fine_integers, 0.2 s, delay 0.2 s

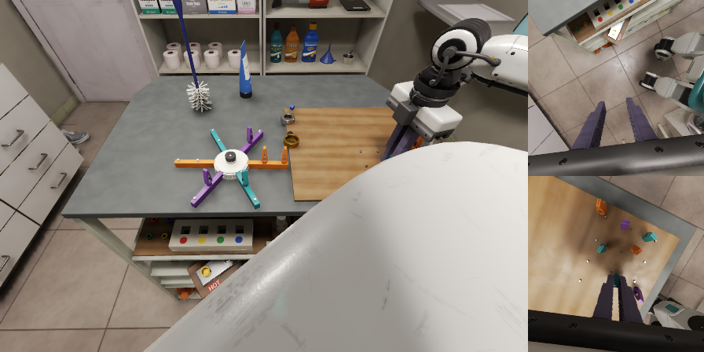R 211 -535 47, 1 0 -100, -90 44 -1, 10. L 359 180 177, 0 0 -100, -88 -48 0, 40. Base. Head -42 50. Camera 127 -52 455, 47 -43 -77, -67 -74 0
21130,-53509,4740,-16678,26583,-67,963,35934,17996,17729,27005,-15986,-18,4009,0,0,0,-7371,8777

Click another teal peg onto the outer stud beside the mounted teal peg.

21685,-52420,6585,-15660,27213,30,0,35932,18000,17728,27006,-15984,-17,4009,-21,-1,-3,-7353,8776
